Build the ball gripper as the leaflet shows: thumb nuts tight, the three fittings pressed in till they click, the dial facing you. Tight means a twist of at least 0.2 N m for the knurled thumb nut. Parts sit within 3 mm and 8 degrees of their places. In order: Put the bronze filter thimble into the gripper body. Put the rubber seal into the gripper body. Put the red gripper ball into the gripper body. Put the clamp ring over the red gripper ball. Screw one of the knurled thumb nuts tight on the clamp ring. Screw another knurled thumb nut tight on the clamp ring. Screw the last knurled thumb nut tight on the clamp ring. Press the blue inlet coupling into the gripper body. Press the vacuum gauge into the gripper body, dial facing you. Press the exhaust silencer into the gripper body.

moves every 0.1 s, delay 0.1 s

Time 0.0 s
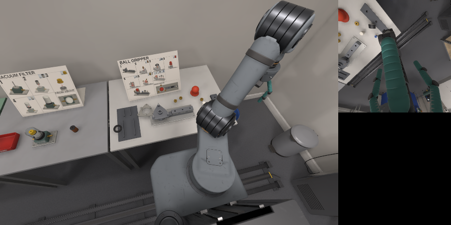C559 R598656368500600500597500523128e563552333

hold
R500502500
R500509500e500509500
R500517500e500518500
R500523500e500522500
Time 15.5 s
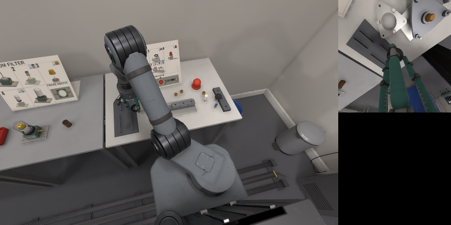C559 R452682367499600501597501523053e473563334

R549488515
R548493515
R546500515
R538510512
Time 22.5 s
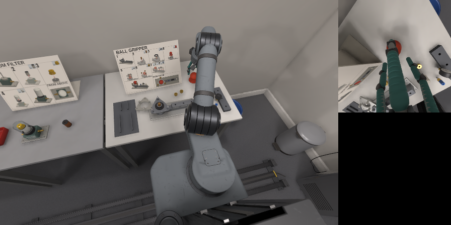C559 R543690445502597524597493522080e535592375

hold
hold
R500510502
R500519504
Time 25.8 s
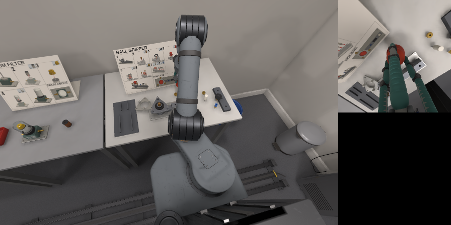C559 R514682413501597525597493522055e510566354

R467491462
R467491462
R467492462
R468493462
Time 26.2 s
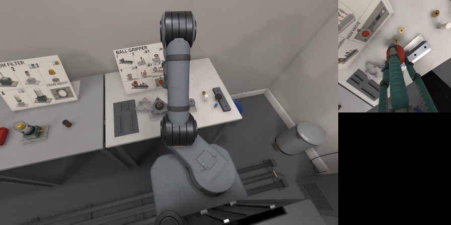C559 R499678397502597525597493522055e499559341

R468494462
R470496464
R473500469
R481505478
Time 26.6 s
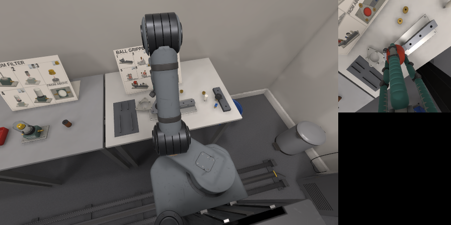C559 R485676379502597525597493522055e490556329

R490508488
R496506496
hold
R500500500
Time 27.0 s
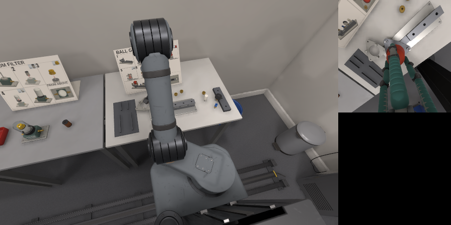C559 R482678376502597524597493522055e487557328

hold
hold
R500502500497500500500
R500504500495500500500
R500505501
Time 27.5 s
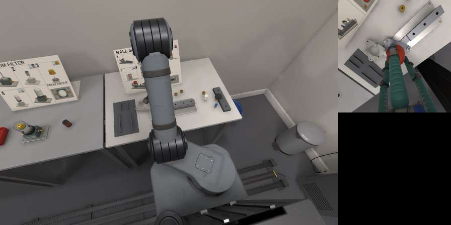C559 R482679376502598520597493522055e487557330

R500505500499500501500
R500505499
R500505500
R500505500
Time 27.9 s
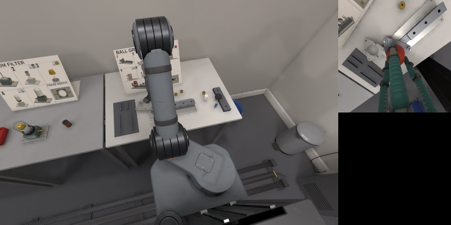C559 R482681376501598519597494522055e488559333

R500505500
R500505500
R500506500
R500506500
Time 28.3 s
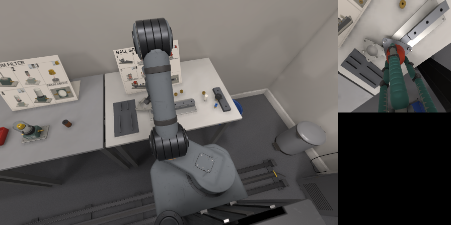C559 R482683376501598519597494522055e487560334

R500500500
hold
hold
hold
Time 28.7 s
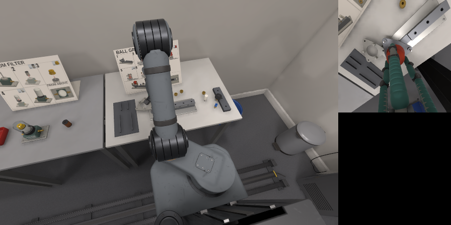C559 R482684376502598519597494522055e487560333

hold
hold
hold
R500501500
R500503499
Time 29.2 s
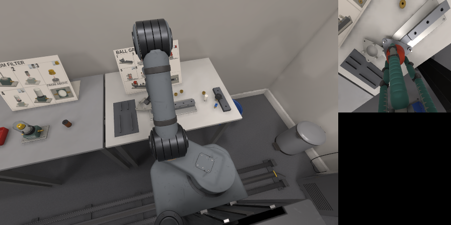C559 R482684376502598520597494522055e487560334

R500504499
R500500500500500500500
R500499499499500500500
hold
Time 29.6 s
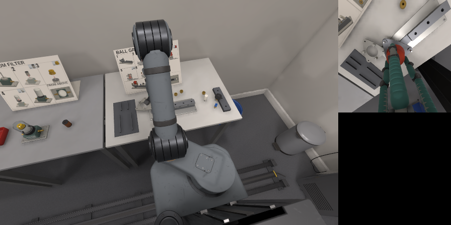C559 R482684376501598520597494522055e487560334

hold
hold
hold
hold
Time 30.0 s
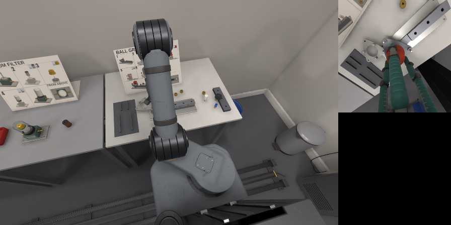C559 R482684376501598520597494522055e487560334

R500501499
R500502500
R500503500
hold
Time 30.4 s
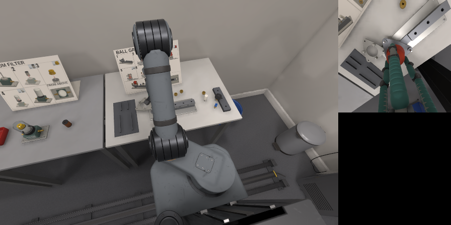C559 R482684376501598520597494522055e487561334

hold
R500503499
hold
R500501500
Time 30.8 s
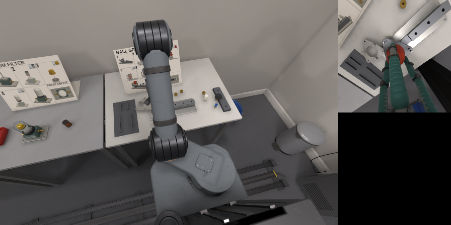C559 R482685376501598520597494522055e487561334

R500501500
R500502500
R500502500
R500502501
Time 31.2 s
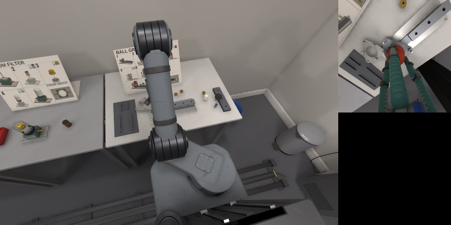C559 R482685376501598520597494522055e487562335

R500503501
R500504501499500500500
hold
hold
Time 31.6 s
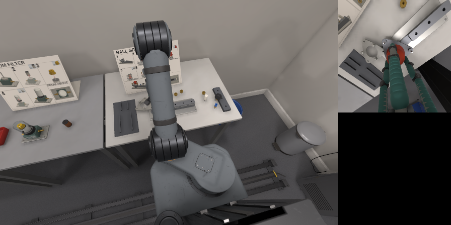C559 R482686377502598520597494522055e487562335

hold
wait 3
R500500501500500500500
hold
hold
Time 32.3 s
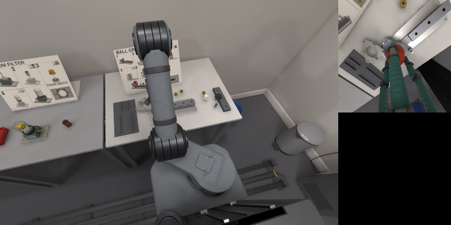C559 R482685377502598520597494522055e487562335

hold
hold
R500501500500500500519
hold
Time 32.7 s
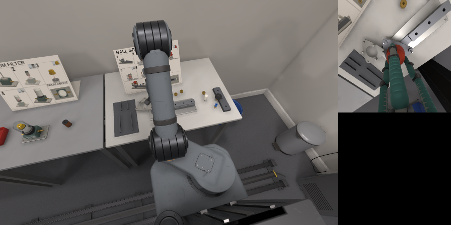C559 R482686377501598520597494522056e487562335

hold
hold
hold
hold
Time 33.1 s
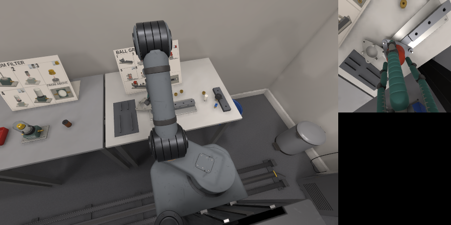C559 R482686377501598520597494522074e487562335

R500494500
R500482500
R498472502500502500500
R494468503499505501500
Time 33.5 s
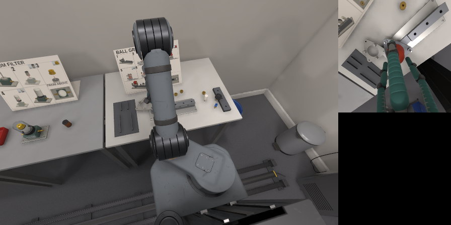C559 R481677377502598520598494520074e488557331

R488474505497509502534
R480489509495514503500
R474505512494519503500
R471518512494521503500
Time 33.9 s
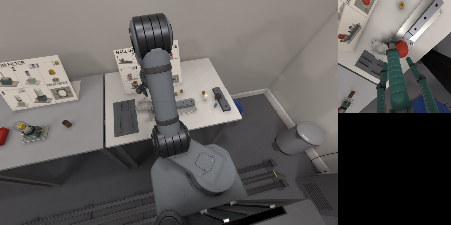C559 R472674381502599512600499497091e485558332

R471526512495521503500
R471530512495522503500
R472534512495521503500
R474538511496519502500
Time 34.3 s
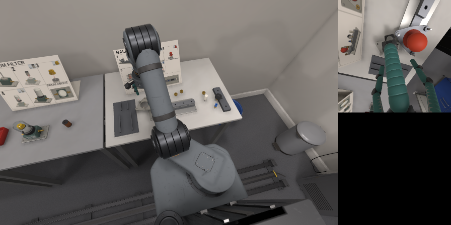C559 R461685385501600503595500468108e477571344

R480537509497515502500
R489530505498509502500
R496520502500504501500
R499509501
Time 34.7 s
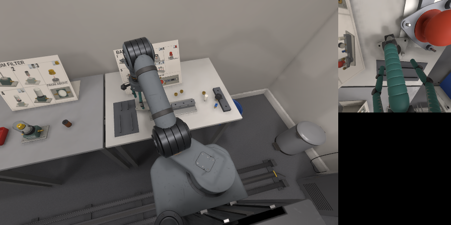C559 R455699387501600499589499454108e472584350

hold
R500500500
hold
R499504501498500499500
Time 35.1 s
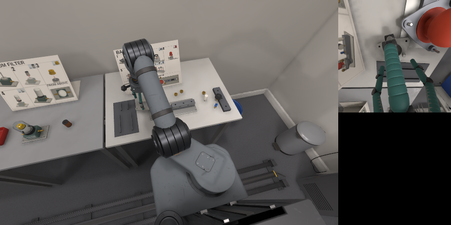C559 R455699388500600499589499454108e472584350

R498513502495500495500
R499519501494500493500
R500521500
R501516499
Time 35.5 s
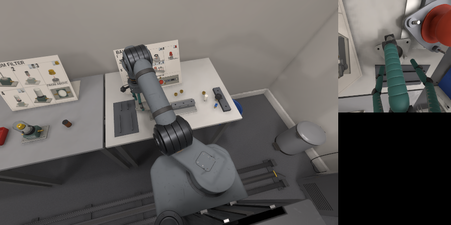C559 R455706388507599493588490454108e470594354

R501507499
hold
hold
R500500500500500500472
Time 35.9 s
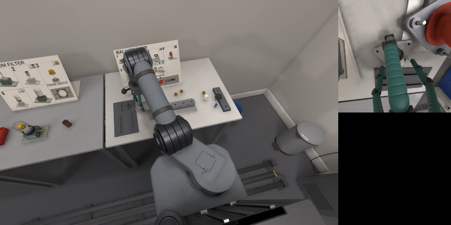C559 R455708388507600493588491454108e470595355

hold
hold
hold
hold
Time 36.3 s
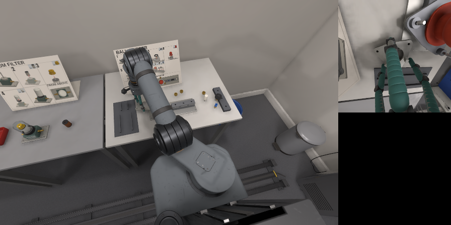C559 R455708388507600493588491454088e470595355

hold
hold
R500500500500500500492
R500495500
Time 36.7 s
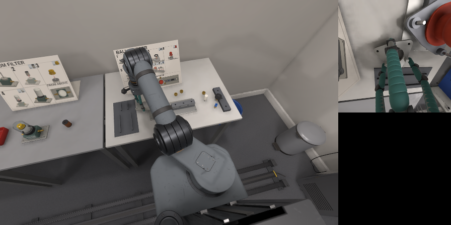C559 R455708388507600493588491454087e470595355

R500484500
R500470500
R500458500
R501451500
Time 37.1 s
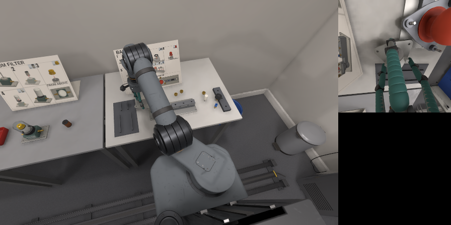C559 R455696388507600494588491454087e471586352

R504450499499499500500
R509452496499498500500
R519456491500497501500
R529464487501495502500
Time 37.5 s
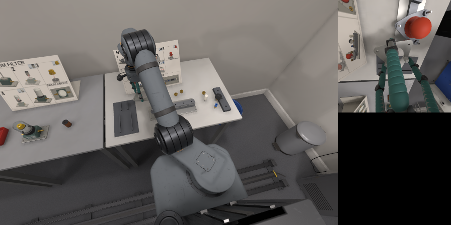C559 R459675386506600495590493457087e477571345

R538475483502493503500
R541489482502492503500
R539502483501493502500
R531515486501494501500
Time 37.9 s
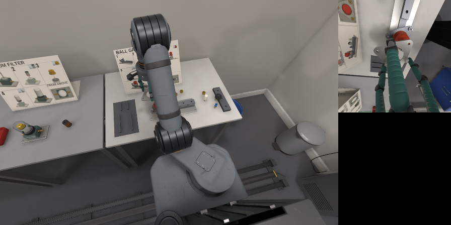C559 R477671378500600499595500468087e488558337

R521525491501496500500
R511528494500498500500e501511509
R504525497500499500500e497513508
R502518499
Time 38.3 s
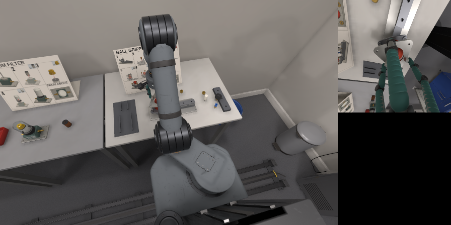C559 R482681376500600500596500471087e490562340

hold
R500501500
hold
hold
R500500500
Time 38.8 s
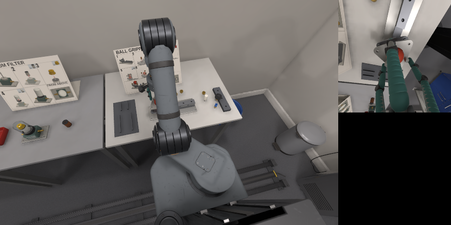C559 R482683376500600500596500471087e490563341

R500502500
R500504500
R500504500
R500504500
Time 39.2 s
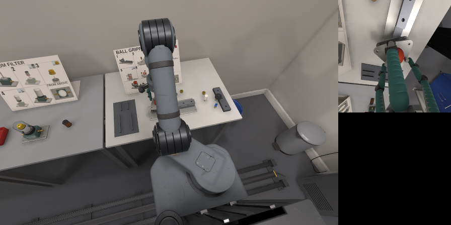C559 R482684376500600500596500471087e489564342

R500504499
R500505499
R500505500
R500504500
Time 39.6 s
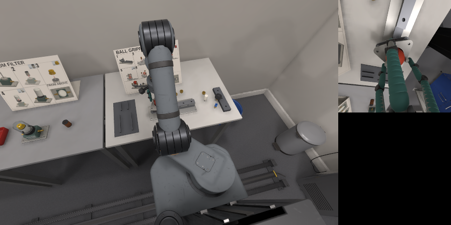C559 R482687376500600500596500471087e489565343

R500504500
R500505500
R500505500
R500504500
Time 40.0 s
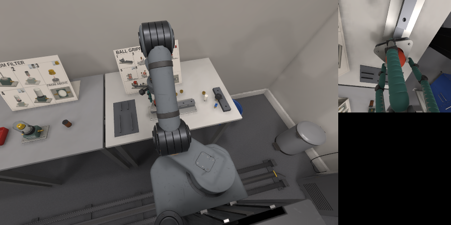C559 R482689376500600500596500471087e489567344

R500504500
R500503499
R500502499
hold
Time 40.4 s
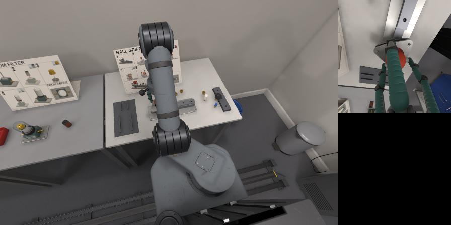C559 R482690376501600501596500471087e488567344

hold
R500500500500500500500
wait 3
R500500500500500500512
hold
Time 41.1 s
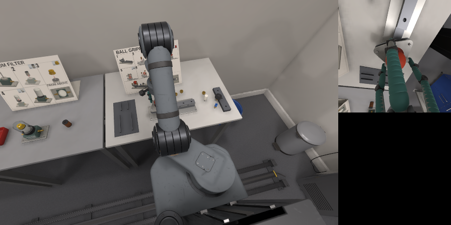C559 R482690376501600501596500471089e488567344

hold
hold
R500496500
R500485500499500501500
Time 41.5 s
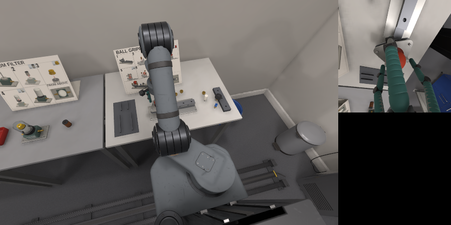C559 R482689376501600501596500471099e488567344

R503475501499498501500
R510468504500495500500
R519469508500491500460
R527480513499486500460
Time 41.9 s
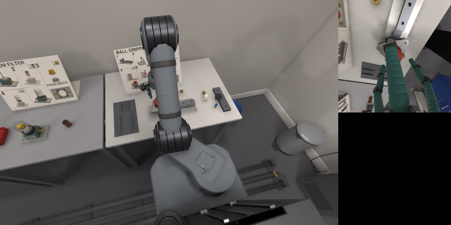C559 R486677378500600501598500478098e493559339

R534493517499482500460
R536503518499481500460
R535508518500481500460
R535512517500481500500
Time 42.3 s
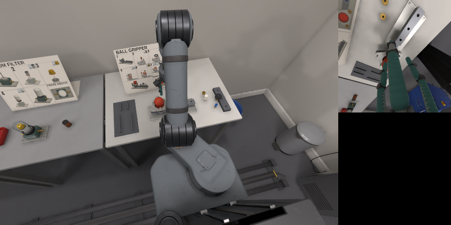C559 R501676385500600500600501506067e503560345

R535514516500481500500
R536515517500482499500
R535515517501482499500
R535515517501481500500
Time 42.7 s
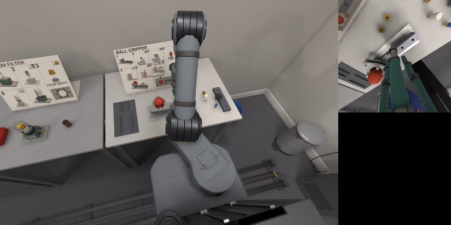C559 R518684393500600500593500537044e514565354

R535515516501481500500
R535515516500482500500
R535515517500482500500
R535515517501481500500
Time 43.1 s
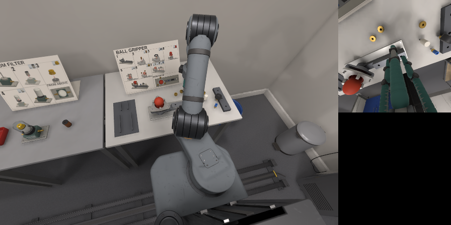C559 R532689400500600499581501559044e526572362

R536515517501481500500
R536514517501481500500
R535515517501481500500
R534515516501482500500
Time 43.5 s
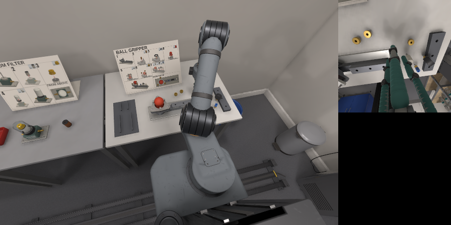C559 R547696407499600499560501580044e538580368

R532515515501483500500
R526513512501486500500
R517510508501491499500
R507505504
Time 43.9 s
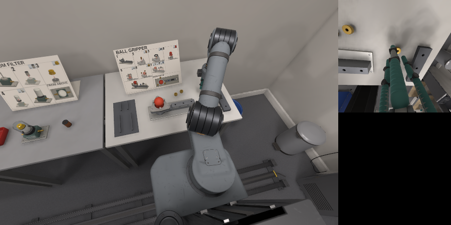C559 R558702412500600500542501591044e547588372

hold
R500499500500500500500
hold
hold
